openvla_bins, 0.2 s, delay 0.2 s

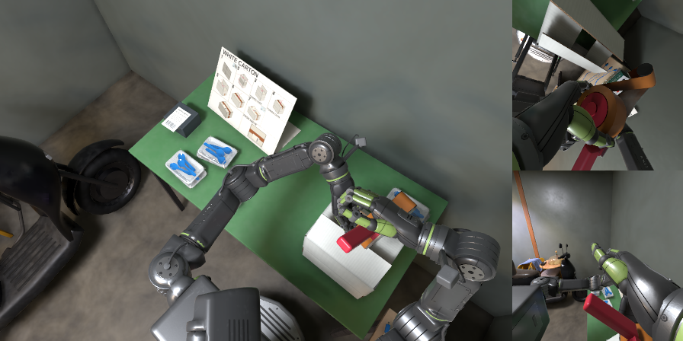R 176 116 689, -73 32 60, -40 -91 0, 0, tips 65 95 80, 23 80 105, 5 84 111, -14 78 106, -32 68 91. L 289 132 851, 57 71 -42, 1 -52 -86, 96, tips 16 8 123, 21 -114 119, 5 -109 125, -12 -105 122, -28 -103 103. Base. Camera 1311, -7 -46 -89

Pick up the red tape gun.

126 128 130 128 128 129 0 128 128 128 128 128 128 128 128 128 128 128 128 128 128 128 128 128 128 128 128 128 239 128 128 128 128 128 128 128 128 128 128 128 128 128 128 128 128 128 128
